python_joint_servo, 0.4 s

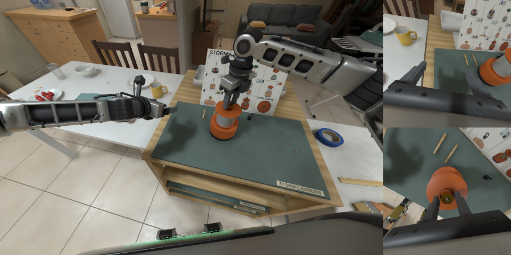R joints 81 41 -79 91 83 -95 -162, 490 -201 995, 0 0 -100, 51 -86 1, 38. L joints 82 42 -105 109 22 -38 -108, 537 63 969, 69 -45 -57, -54 -84 0, 97. Torso joints 460. Base. Head -6 51. Camera 116 -8 1328, 63 -7 -78, -11 -99 0
right.servo_j([1.411, 0.715, -1.374, 1.581, 1.445, -1.665, -2.822])
right.gripper.move(0.038)
left.servo_j([1.436, 0.731, -1.837, 1.909, 0.391, -0.655, -1.884])
left.gripper.move(0.097)
torso.move(0.460)
base.move(0.000, 0.000, 0.000)
head.move(-0.107, 0.890)

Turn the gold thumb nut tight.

right.gripper.move(0.000)
